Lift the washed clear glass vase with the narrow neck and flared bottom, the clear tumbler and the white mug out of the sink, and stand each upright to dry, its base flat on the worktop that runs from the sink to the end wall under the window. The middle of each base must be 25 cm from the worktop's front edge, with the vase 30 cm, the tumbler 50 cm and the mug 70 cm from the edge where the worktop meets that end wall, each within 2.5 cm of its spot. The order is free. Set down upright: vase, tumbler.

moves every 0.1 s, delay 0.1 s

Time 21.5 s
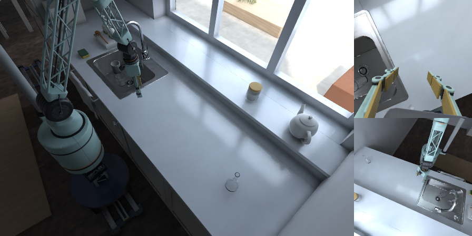C553 R436767520507600498514497401107e400573489

R459511546502495501500
R457513545502494501500
R456516544503494500500
R454517544503493500500
R453519544503493500500
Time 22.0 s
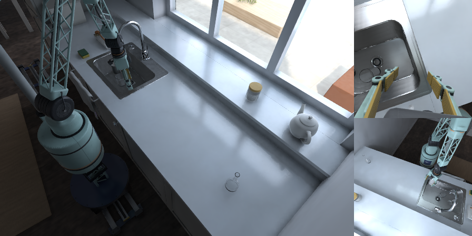C553 R412774546511599500524498403107e384578513

R453522545502495500500
R454523549502500500500
R456524553502505500500
R462524557503511500500
R469523560503518499500
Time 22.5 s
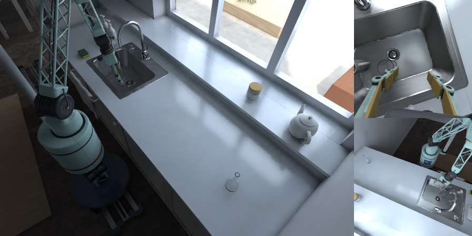C553 R389785573515599500519498402107e368589536

R478520555503521499500
R484517547502520499500
R490516538503517500500
R494516530503514500500
R498516522502511500500
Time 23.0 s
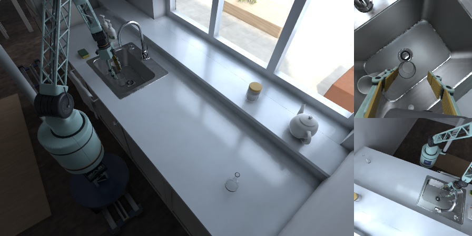C553 R381793594517599496486498401107e360600550

R500517515502508500500
R501513508502504500500
hold
hold
hold
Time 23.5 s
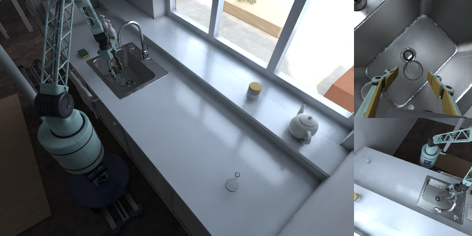C553 R381799599517599495476499403107e360607557

R504512498
R506524496
R507532496
R506530497
R505526499
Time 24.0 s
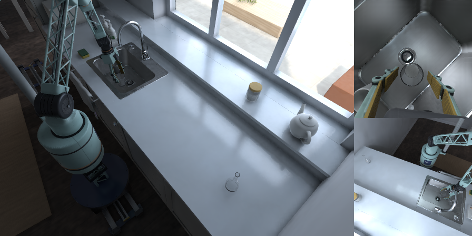C553 R383811598516599496477500403107e363616563

R504520499
R502510499
hold
hold
hold
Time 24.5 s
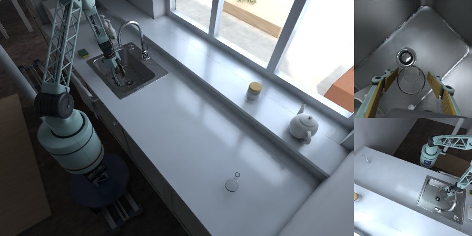C553 R385816597516599496477500403107e365620567

R500500501500500500460
R500500500500500500460
R500500500500500500460
R500500500500500500460
R500500500500500500471
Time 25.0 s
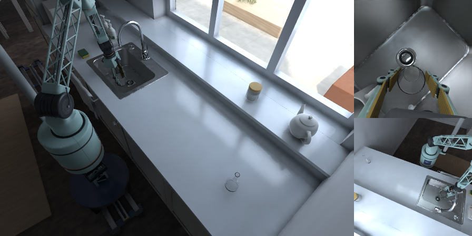C553 R385816597516599496477500403083e365620567

hold
hold
hold
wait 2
R500486499500499500500
R500471496500497500500
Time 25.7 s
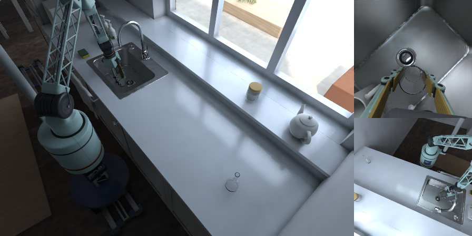C553 R385816597516599496477500403074e365620567

R500461487500491500500
R501462480500485500500
R503465474499483500500
R506468471499482500500
R510470467498483500500
